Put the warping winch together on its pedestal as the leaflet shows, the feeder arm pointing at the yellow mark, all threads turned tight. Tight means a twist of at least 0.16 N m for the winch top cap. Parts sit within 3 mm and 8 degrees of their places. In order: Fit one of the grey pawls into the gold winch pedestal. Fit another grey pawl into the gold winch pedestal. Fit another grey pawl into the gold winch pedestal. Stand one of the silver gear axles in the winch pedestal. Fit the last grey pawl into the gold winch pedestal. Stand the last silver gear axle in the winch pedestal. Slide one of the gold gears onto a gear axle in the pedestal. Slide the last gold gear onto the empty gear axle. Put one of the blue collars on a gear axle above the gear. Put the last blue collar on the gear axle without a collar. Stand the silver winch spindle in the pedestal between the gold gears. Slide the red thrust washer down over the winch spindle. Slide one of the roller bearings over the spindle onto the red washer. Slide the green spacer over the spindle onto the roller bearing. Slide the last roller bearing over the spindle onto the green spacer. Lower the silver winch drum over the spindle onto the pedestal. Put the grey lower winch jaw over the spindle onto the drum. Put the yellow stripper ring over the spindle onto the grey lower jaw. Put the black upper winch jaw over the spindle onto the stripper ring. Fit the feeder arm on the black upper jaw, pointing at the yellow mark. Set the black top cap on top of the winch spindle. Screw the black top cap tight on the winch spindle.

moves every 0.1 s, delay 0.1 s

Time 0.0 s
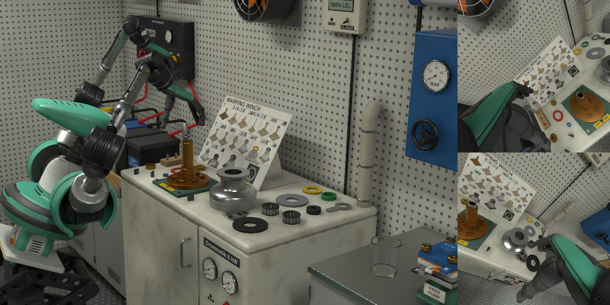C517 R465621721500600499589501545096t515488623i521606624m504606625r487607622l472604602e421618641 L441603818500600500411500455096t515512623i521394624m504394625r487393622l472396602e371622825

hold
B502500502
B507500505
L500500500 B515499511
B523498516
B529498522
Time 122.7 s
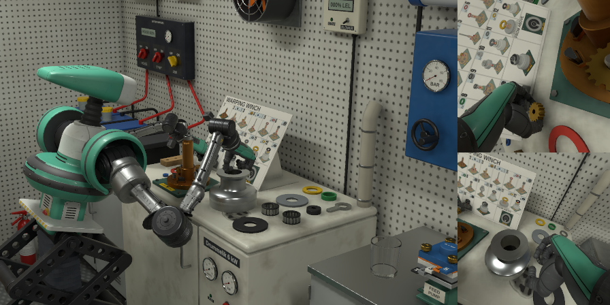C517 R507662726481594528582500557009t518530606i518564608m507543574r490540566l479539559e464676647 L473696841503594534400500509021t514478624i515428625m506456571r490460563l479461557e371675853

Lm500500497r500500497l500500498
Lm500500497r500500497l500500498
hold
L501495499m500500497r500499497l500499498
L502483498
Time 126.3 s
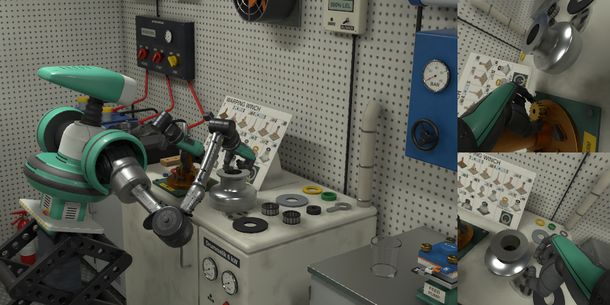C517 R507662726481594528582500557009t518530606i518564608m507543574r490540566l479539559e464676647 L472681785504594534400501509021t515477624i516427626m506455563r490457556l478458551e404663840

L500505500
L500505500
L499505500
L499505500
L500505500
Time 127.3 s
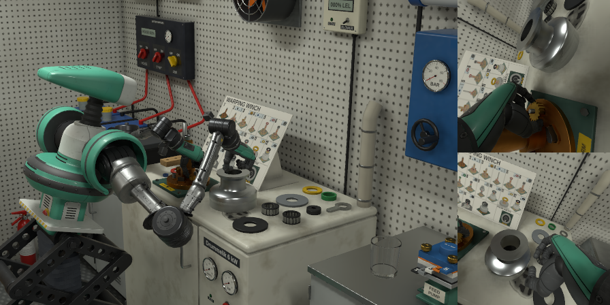C517 R507662726481594528582500557009t518530606i518564608m507543574r490540566l479539559e464676647 L471686785504594534400501509021t515477624i516427626m506455563r490457556l478458551e402665840

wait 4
L500500500t500493499i500508499
Lt500499500i500501500
Lt500501500i500499500
Lt500501500i500498500
Lt500502500i500498500
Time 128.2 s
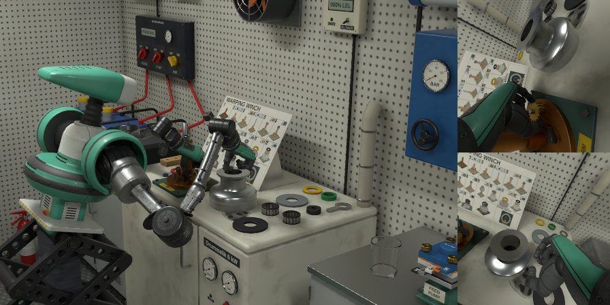C517 R507662726481594528582500557009t518530606i518564608m507543574r490540566l479539559e464676647 L472686785504594534400501509024t514479624i515425626m506455563r490457556l478458551e403665840

Lt500503500i500498500
Lt500506500i500496500m500501504r500502504l501502502
Li500497500m500502507r500501503l500501503
Lt501503500m500502507r500502507l501502506
Lm500500506r500500504l500501504
L500490497m500499504r500500504
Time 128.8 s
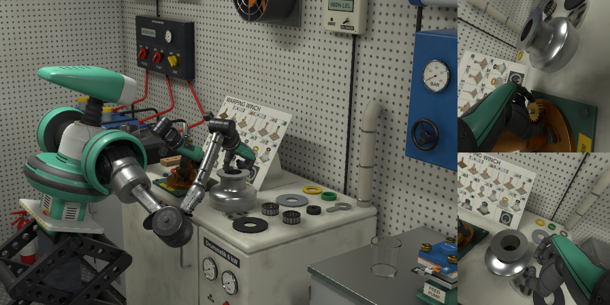C517 R507662726481594528582500557009t518530606i518564608m507543574r490540566l479539559e464676647 L472686785504594534400501509031t515485624i515421626m506457570r490459562l479460556e403665840

L500473492499501500500m500499503r500500502l500500502
L500468491499502500500r500500502
L500480494l500500502
Lr500501501
Lr500501501
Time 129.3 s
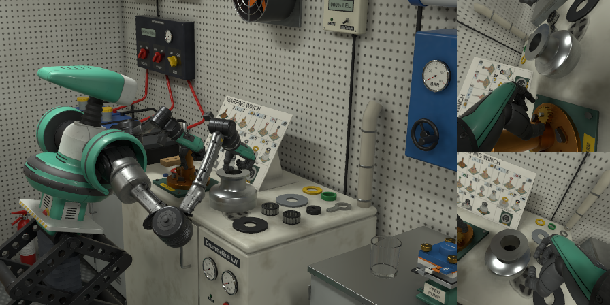C517 R507662726481594528582500557009t518530606i518564608m507543574r490540566l479539559e464676647 L472676782504594533401501511031t515485624i515421626m506456574r490459565l478460559e406661838

Lr500501501
hold
Lt500503500i500496500
Lt500511501i500487501
Lt500520500i500479499
Lt500522498i500479497
Lt500516497
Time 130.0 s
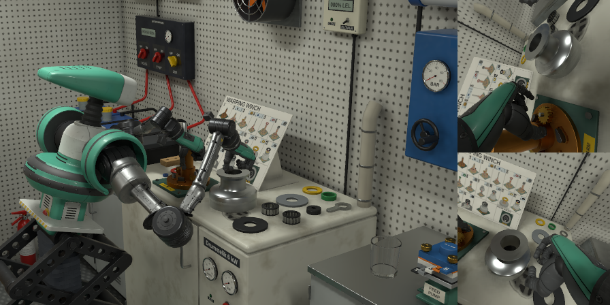C517 R507662726481594528582500557009t518530606i518564608m507543574r490540566l479539559e464676647 L472677782504594533401501511049t515496625i515408626m506456574r490460566l478460559e406661838

hold
hold
Lt500501500
hold
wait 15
L497481499499500500500t500490502i500511502e502483502
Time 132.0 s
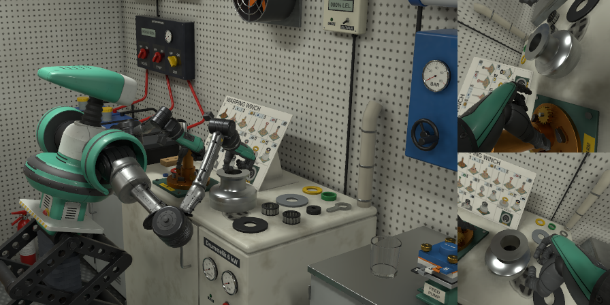C517 R507662726481594528582500557009t518530606i518564608m507543574r490540566l479539559e464676647 L472677782504594533401501511072t515512623i515395623m506456574r490460566l478460559e406661838

L493462501498501501500t500484502i500517500e499461508
L488446514497501501500t500485498i500516494e489454516
L484445529495502501500t500489493i500513487e476459522
L483451545494502501500t500490486i501511485e463473529
L483461556493502502500t501490485i501511490e458487529
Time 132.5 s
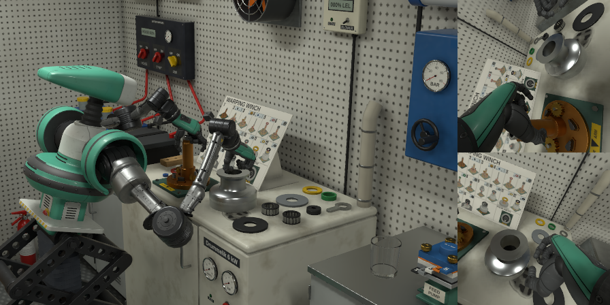C517 R507662726481594528582500557009t518530606i518564608m507543574r490540566l479539559e464676647 L468659787504596529401500512043t515494622i515416618m506456574r490460566l478460559e402646844

L484471563493501502500t501489489i501508495
L486478567492502502500t500495495i500503499
L489485569493502502500t500497499i500502500
L491492571493503502500
L494499571494503502500t500497499i500503499m500500499r500500499l501500500
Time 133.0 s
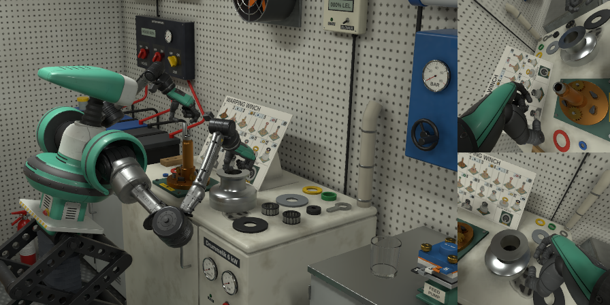C517 R507662726481594528582500557009t518530606i518564608m507543574r490540566l479539559e464676647 L461645818502599517401499516025t516482607i517427608m506456574r490460566l478460559e381645856

L496504571494503502500t500499500i500501500m500500501r500500501
L499510570495504501500i500501500m500500501r500500501e482507504
L501516569496505501500t501497499i501504499m500500499r500500499l500500499e487505503
L504522567496506501500t501499500i500499500m499500500r499500500l500501500
L507529564497506501500t501499500m500500501
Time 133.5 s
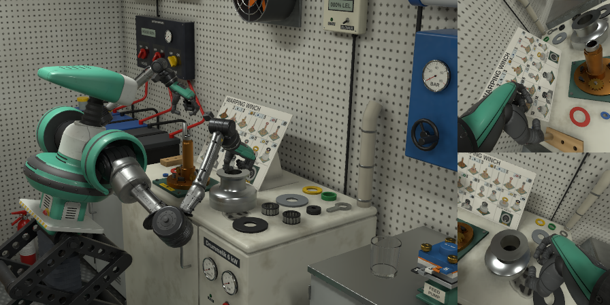C517 R507661726481594528582500557009t518530606i518564608m507543574r490540566l479539559e464676647 L459648853500600506403499522021t516479606i517430607m506456574r490460566l479460559e370649859

L511535559498506500500m500500501r500500501
L514541554499507500500
L517548546499507500500
L520554538500507499500
L524560526500507499500
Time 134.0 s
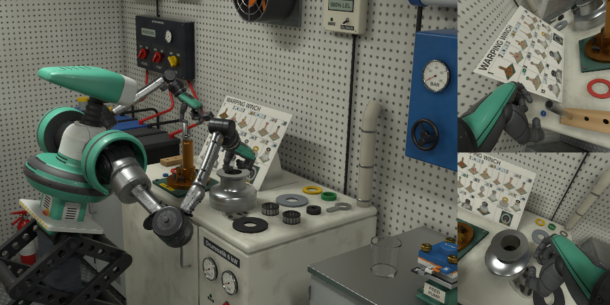C517 R507661726481594528582500557009t518530606i518564608m507543574r490540566l479539559e464676647 L465666881499600501406499533021t517478606i517428607m506456575r490460566l479461559e377653858

L526560514501507499500
L524553499501505499500
L520540489501503499500
L512522489
hold
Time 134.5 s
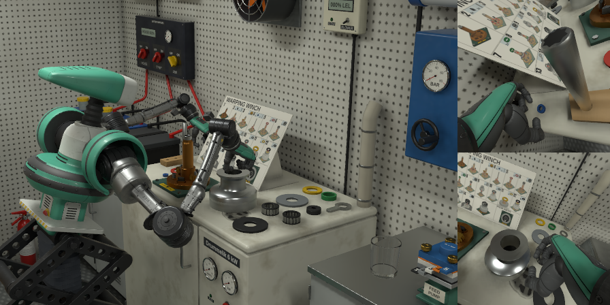C517 R507662726481594528582500557009t518530606i518564608m507543574r490540566l479539559e464676647 L475693887500600500409500542021t517478606i517428607m506456575r490460566l479461559e389658852

L501500499
hold
hold
L500500500
L499502500
L499504500
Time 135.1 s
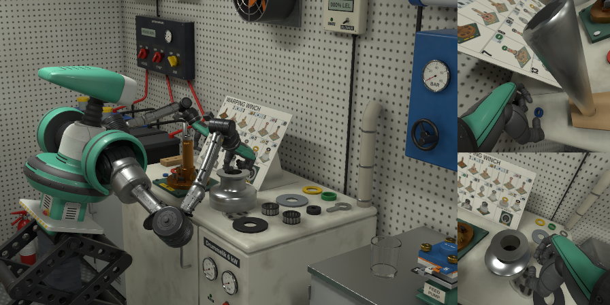C517 R507662726481594528582500557009t518530606i518564608m507543574r490540566l479539559e464676647 L477695886501600501410500543021t517478606i517428607m506456575r490460566l479461559e389660851

L499505501
L499505501
L499505500
L500505500
L500504500
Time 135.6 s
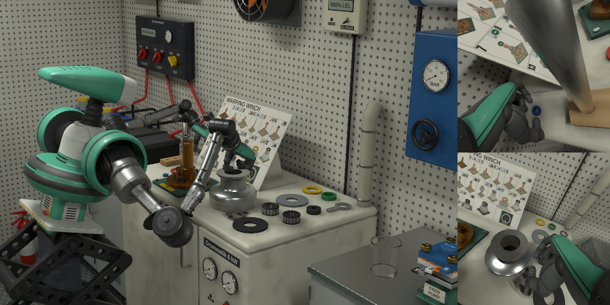C517 R507662726481594528582500557009t518530606i518564608m507543574r490540566l479539559e464676647 L476698886501600501409500543021t517478606i517428607m506456575r490460566l479461559e389661851

L500505500
L500505500
L500505500
L500505500
L499504500
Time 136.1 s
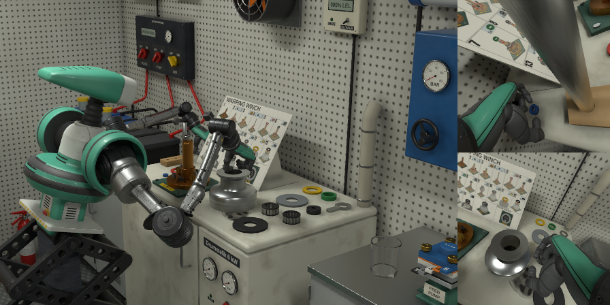C517 R507662726481594528582500557009t518530606i518564608m507543574r490540566l479539559e464676647 L477700886501600501410500543021t517478606i517428607m506456575r490460566l479461559e389662851

L500499500
L500499500
hold
hold
hold
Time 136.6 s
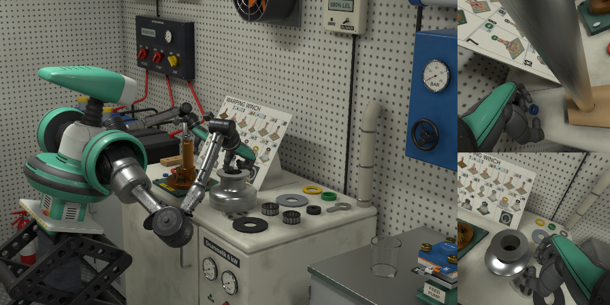C517 R507662726481594528582500557009t518530606i518564608m507543574r490540566l479539559e464676647 L477701886501600501410500543021t517478606i517428607m506456575r490460566l479461559e389662851

hold
Lt500499500i500501500
L499500500t500495500i500505500
hold
Li500505500
Lt500498500i500505500
hold
Lt500498500i500505500
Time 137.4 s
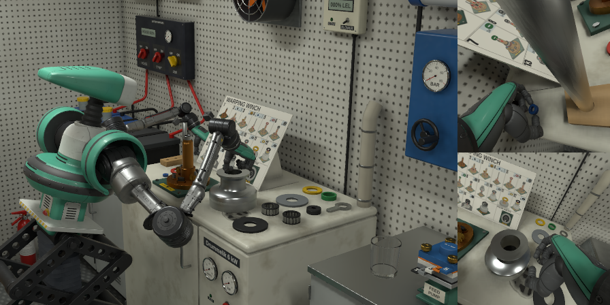C517 R507662726481594528582500557009t518530606i518564608m507543574r490540566l479539559e464676647 L476701886501600501409500543012t517473606i517435607m506456574r490460566l479461559e389662851

Lt500497500i500505500
Li501505500
Lt500500499i500501499m500500499r500500499
Lt501497498i501503498m500500497r500500497l500499498
Lt501496498m500500497l501500497
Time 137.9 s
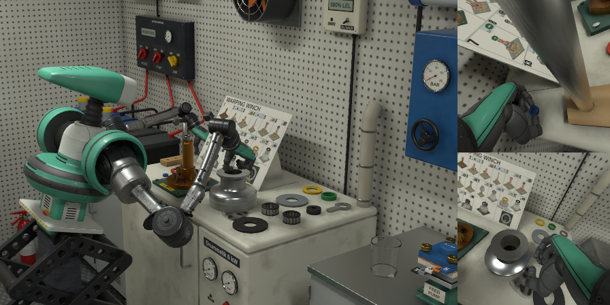C517 R507662726481594528582500557009t518530606i518564608m507543574r490540566l479539559e464676647 L476701886501600501409500543009t517472607i518439608m506457574r490460566l479461559e389662851

Lt501495499i501505499m500500497r500500497l501499497
Lm500500497r500500497l501499497
Li500505498m500500497r500500497
Lm500500497r500500497l500500498
hold
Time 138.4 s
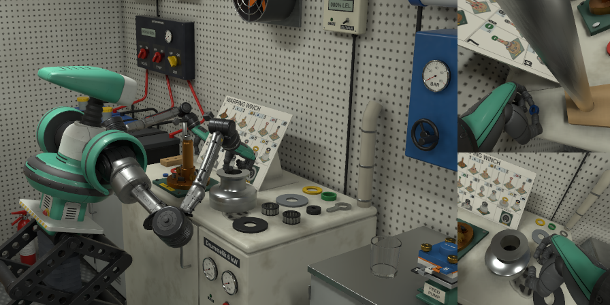C517 R507662726481594528582500557009t518530606i518564608m507543574r490540566l479539559e464676647 L476701886501600501409501543008t518470607i518438608m506456569r490460561l479460555e389662851

Lm500500497r500499497l500500498
hold
L500499500m500500497r500499498l500499498
L500494500
L498484501m500499498r499499499l500499499
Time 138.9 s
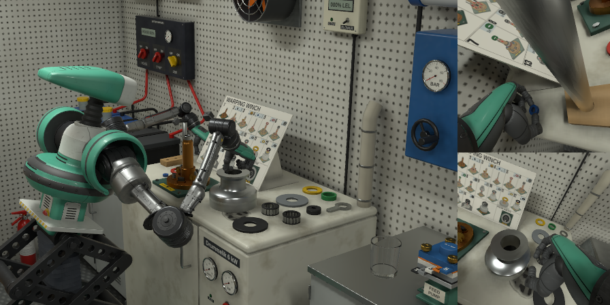C517 R507662726481594528582500557009t518530606i518564608m507543574r490540566l479539559e464676647 L476701886501600501409500543007t518470607i518438608m506456564r490459557l478459552e389662851

L494472501500499500500
L487457502500498500500
L482445501500495500500r500499499
L478437498501492499500
L477437492501488499500
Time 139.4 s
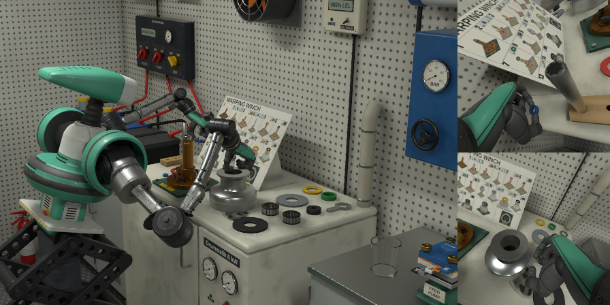C517 R507662726481594528582500557009t518530606i518564608m507543574r490540566l479539559e464676647 L471682887501600501408501538008t518470607i518438608m506455563r490458556l478459551e385658854

L477441484501485499500e469489512
L480449475501482499500
L483460466501482499500
L488472457501482499500
L492486447500483500500
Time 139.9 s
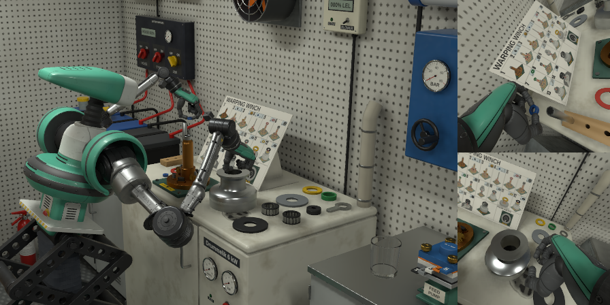C517 R507662726481594528582500557009t518530606i518564608m507543574r490540566l479539559e464676647 L461656876503600505401502511008t518470607i518438608m506455563r490458556l478459551e370653859

L495497439500484501500
L498508435499486501500
L501516434498489501500
L502523435497491501500
L503526437497492501500e511508497
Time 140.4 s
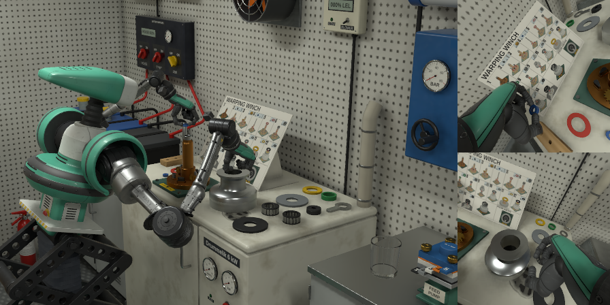C517 R507662726481594528582500557009t518530606i518564608m507543574r490540566l479539559e464676647 L460658845501600505401502487008t518470607i518438608m506455563r490458556l478459551e366656860

L502530439497493501500
L500531441497494501500
L497534444497495501500
L495533451498496500500
L494528463
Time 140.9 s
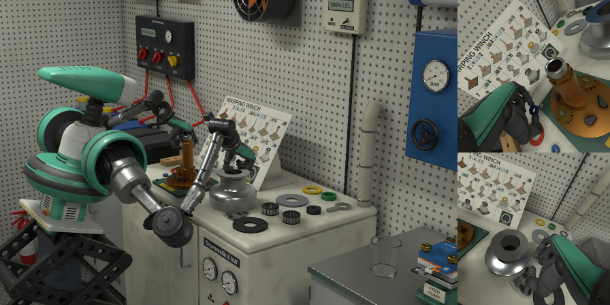C517 R507662726481594528582500557009t518530606i518564608m507543574r490540566l479539559e464676647 L459674816500600501403500476008t518470607i518438608m506455563r490458556l478459551e374661857

L494520475499499500500
L496511488
hold
L500500500
hold
hold
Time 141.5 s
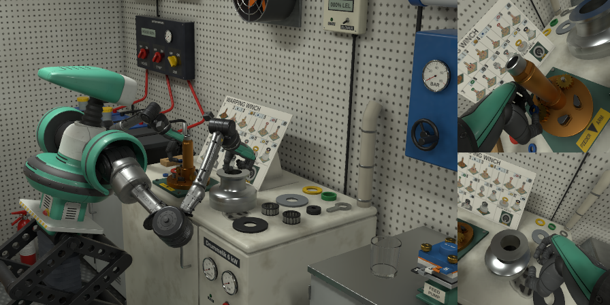C517 R507662726481594528582500557009t518530606i518564608m507543574r490540566l479539559e464676647 L457681807500600500403500475008t518470607i518438608m506455563r490458556l478459551e377666855

L500500500
L500501500
L499503500
L499503500
L499504500
L500504500
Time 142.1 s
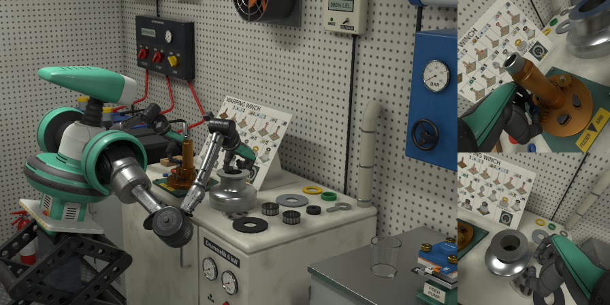C517 R507662726481594528582500557009t518530606i518564608m507543574r490540566l479539559e464676647 L457682807500600500403500475008t518470607i518438608m506455563r490458556l478459551e376666855

L500505500
L500504500t499497498r500499500
L500504500
L500504499
L500505499
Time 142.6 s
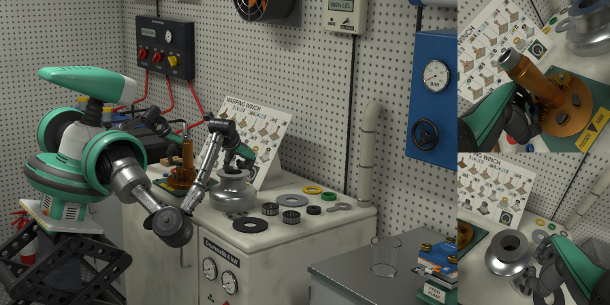C517 R507662726481594528582500557009t518530606i518564608m507543574r490540566l479539559e464676647 L457684807500600500403500475008t517469607i518438608m506455563r490457556l478459551e376667855

L499505500
hold
L500501500
hold
hold
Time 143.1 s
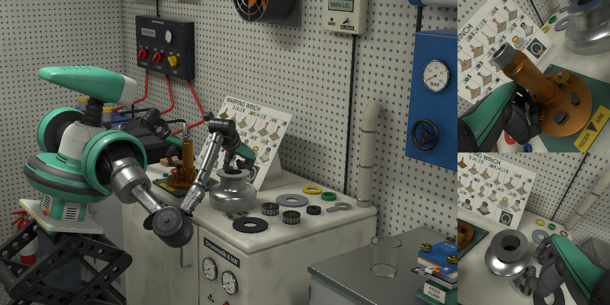C517 R507662726481594528582500557009t518530606i518564608m507543574r490540566l479539559e464676647 L457686807500600500403500475008t517469607i518438608m506455563r490457556l478459551e375668855

hold
Lt500498499i500504499
Lt500499500i500501500
Lt500501500i500499500
Lt500502500
Lt500503499i500498499
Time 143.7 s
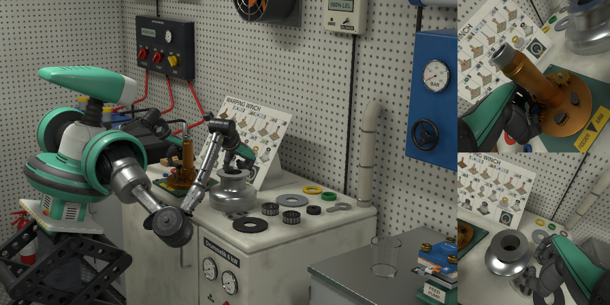C517 R507662726481594528582500557009t518530606i518564608m507543574r490540566l479539559e464676647 L457686807500600500403500475009t517470607i518437609m506455563r490457556l478459551e375668855

Lt500503500i500498500
Lt499506501i499493500m500501503r500501502l500501501
Lt500504500m500500506r500502504l500501504
Lm500500506r500501503l500501503
Lm500500506r500501506l501501505
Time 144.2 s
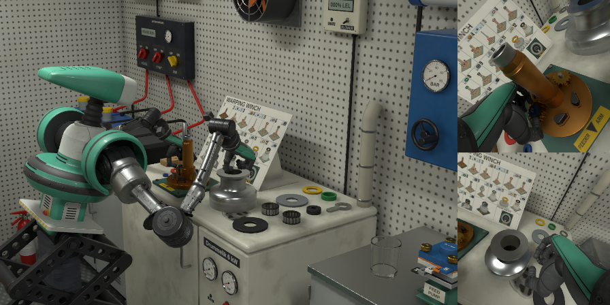C517 R507662726481594528582500557009t518530606i518564608m507543574r490540566l479539559e464676647 L457686807500600500403500475019t516477607i517430608m506456567r490459559l478460554e375668855

Lm500501505r500501505l501501504
Re503506506 Li500501500r500501505l501501504
Re505511512 Lm500500502r500500502l500500502
R499499502t500498500i500502499e506511513 L499498501r500500501
R493495516499499499500t499493500i499507499e508492503 L495489509
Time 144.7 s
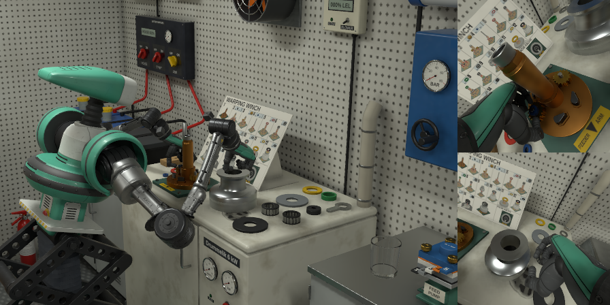C517 R507662726481594528582500557009t518530606i518564608m507543574r490540566l479539559e465678649 L457686807500600500403500475018t517477606i517430608m506457573r490460565l479461559e375668855

R485491531498498498500t499493500e513476499 L490479519
R481489537497498496500i499505500e516467498 L488475524500501500500
R482489534498499496500 L489477524500502500500
R483491531498499496500 L490480522500502500500
R483490530499499496500e514470506 L491479522500502500500
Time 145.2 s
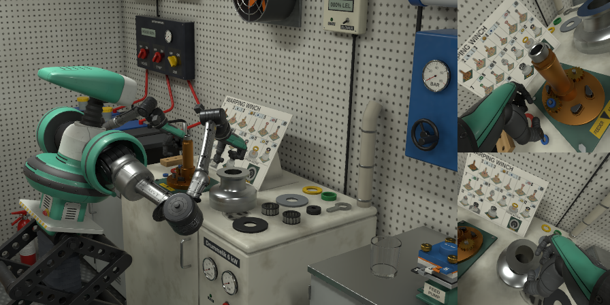C517 R500658740484596524581498559020t517522606i517572607m507543574r490540566l479539559e471668650 L453677816500600500403500476018t517477606i517430608m506456574r490460566l478461559e369664858

R479489532499499495500e524494530 L488478524500502500500
R475488538498498495500e533509552 L487475528500503500500
R472487542497498494500e534503561 L486474532500503500500
R467486548496498492500e531484561 L483470538500504500500
R461486553496498490500e526466560 L479467543500504500500
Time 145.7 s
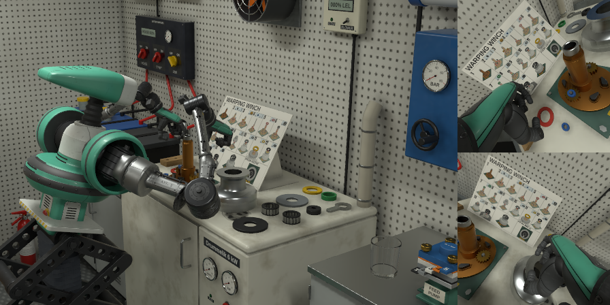C517 R489653758492598520579494561020t517522606i517572607m507543574r490540566l479539559e483662666 L447665830500600500402500481018t517477606i517430608m506456574r490460566l478461559e359659860

R457487556496497489500e520454559 L478464547500505500500
R455490556496496490500e511446558 L477464548500505500500
R455497555495496491500e502447558 L478464547500505500500e486487501
R455502555496495492500e494450558 L479464545501504500500
R456509554496494495500e488463559 L482468539
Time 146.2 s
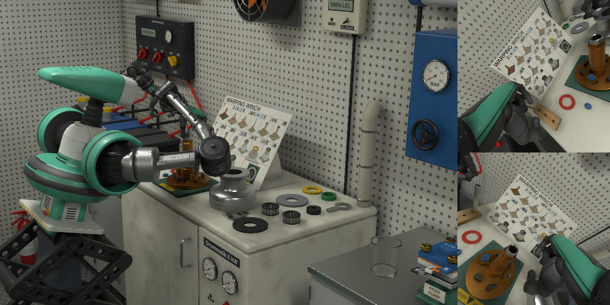C517 R469649786508599511574487566020t517522606i517572607m507543574r490540566l479539559e492640696 L436647853500600500401500489018t517477606i517430608m506456574r490460566l478461559e348653861

R456516552497493497500 L485475531
R460528550497493500500 L492486518500501501500
R463536547497492503500 L497493507
R469546542496492506500
R474553536496492507500e489522530
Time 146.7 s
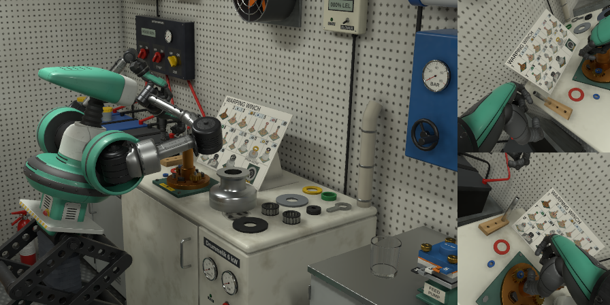C517 R449661811509599505565490575020t517522606i517572607m507543574r490540566l479539559e485632725 L431639864499600500400499491018t517477606i517430608m506456574r490460566l478461559e348649861

R480560529497493507500
R486563522498494506500
R491560512499496504500
R495550505499498503500
R498531501
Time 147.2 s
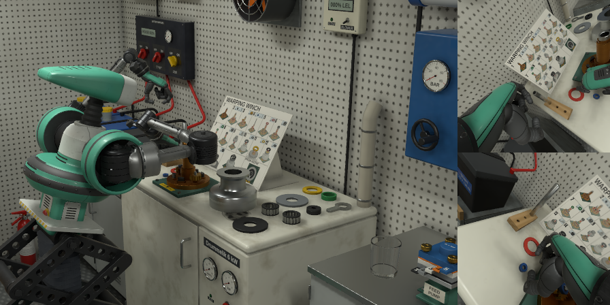C517 R441689822501600500558499581020t517522606i517572607m507543574r490540566l479539559e481645736 L431639864499600500400499491018t517477606i517430608m506456574r490460566l478461559e348648861

R499513500e501504499
hold
hold
hold
R500500499
R501502499
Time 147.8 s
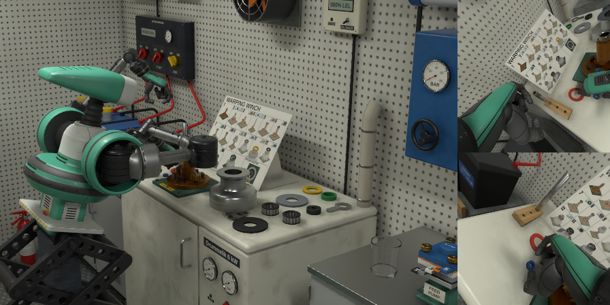C517 R440695822500600500558500582020t517522606i517572607m507543574r490540566l479539559e481648736 L431638864499600500400499491018t517477606i517430608m506456574r490460566l478461559e348649861

R502504498
R502505498
R502505499
R501505499
R501505500
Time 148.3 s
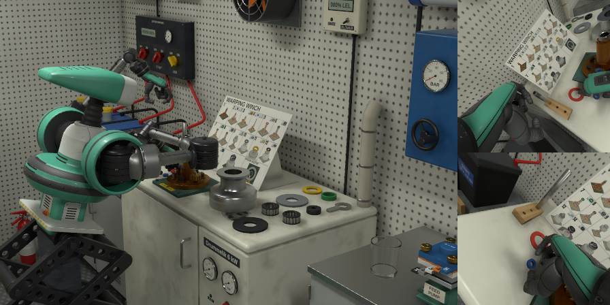C517 R441697821500600500558500582020t517522606i517572607m507543574r490540566l479539559e482650735 L431638864499600500400499491018t517477606i517430608m506456574r490460566l478461559e348649861

R500505500
R500505500
R499505499
R499505499
R500505500
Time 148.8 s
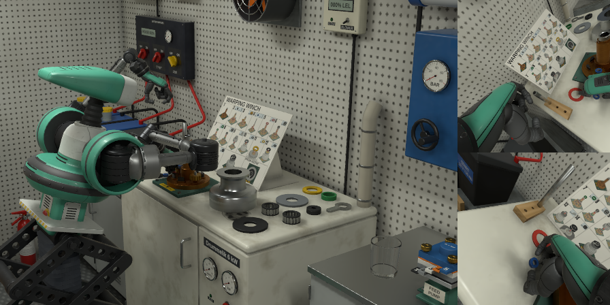C517 R441700821500600500558500582020t517522606i517572607m507543574r490540566l479539559e482651735 L431638864499600500400499491018t517477606i517430608m506456574r490460566l478461559e348649861

R500504500
R500500500
hold
Ri500500501
hold
hold
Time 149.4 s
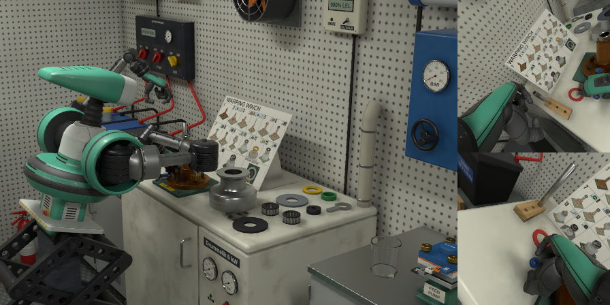C517 R441700821500600500558500581020t517522606i517571607m507543574r490540566l479539559e482651735 L431638864499600500400499491018t517477606i517430608m506456574r490460566l478461559e348649861

Ri500501501
Rt500501500i500500501
Rt501505500i501496500
hold
Ri500495500
Rt500502500i500496500
Ri500496501
Rt500502500i500496500
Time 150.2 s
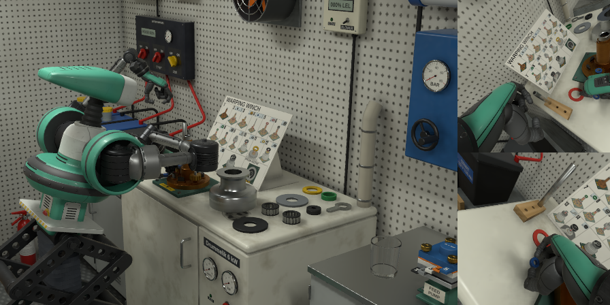C517 R441700821500600500558500581012t517527606i517566607m507543574r490540566l479539559e482651735 L431638864499600500400499491018t517477606i517430608m506456574r490460566l478461559e348649861

Rt500503500i500496500
Rt500504500i500496500
Rt500500499i500499500
Rt500502499i500497499m500500498r500501498l500500498
Rt501503498i501496498m500500497r500500497
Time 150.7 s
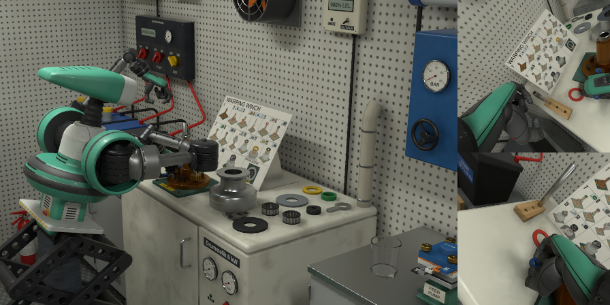C517 R441700821500600500558500581008t517530606i518562608m507543574r490540566l479539559e482651735 L431638864499600500400499491018t517477606i517430608m506456574r490460566l478461559e348649861

Rt501505498i501495498m500500497r500500497l501500497
Rt500504499m500500497r500500497
Rm500500497r500500497l501501497
Rm500500497r500500497
Rm500500497r500500497l500500498
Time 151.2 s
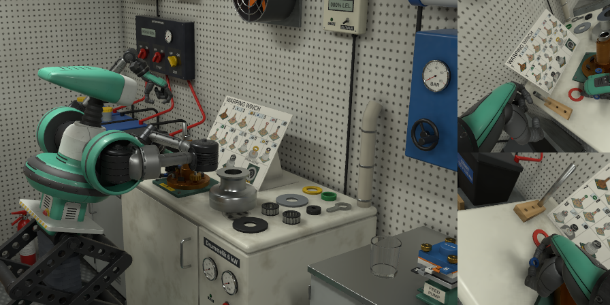C517 R441700821500600500558500581007t518531606i518562607m507544569r490540561l479539555e482651735 L431638864499600500400499491018t517477606i517430608m506456574r490460566l478461559e348649861

Rm500500497r500501497l500500498
hold
R500499500m500500497l500501498
R500495500m500501498r499501498
R503489501
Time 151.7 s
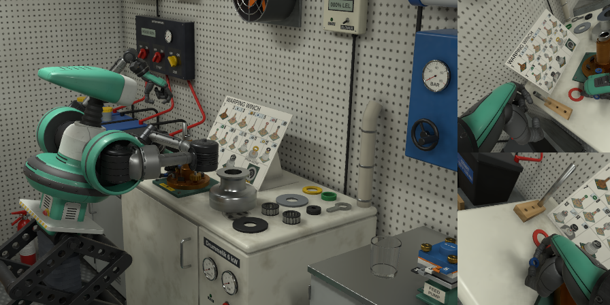C517 R441700821500600500558500581007t518531606i518562608m507544565r490541558l479540552e482651735 L431638864499600500400499491018t517477606i517430608m506456574r490460566l478461559e348649861

R509481503499499500500
R522473506498498502500m500501499r500502499l500501499
R536467507496498505500
R549465503493497508500
R556467495491496510500
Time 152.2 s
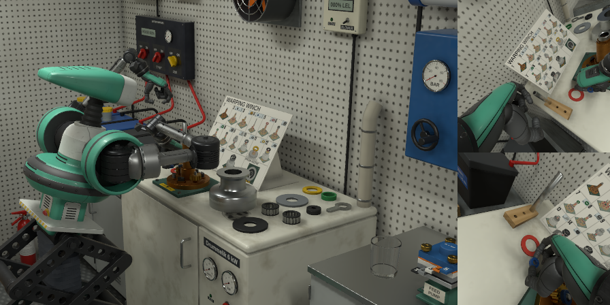C517 R449690823497600497556504583008t518531606i518562608m507545563r490543556l478541551e483648732 L431638864500600500400500491018t517477606i517430608m506456574r490460566l478461559e348649861

R558472485490495510500e510490477
R554478476492496508500e511492474
R544485468e512496467
R532492461500500500500e513502459
R518496455505502495500e512503449
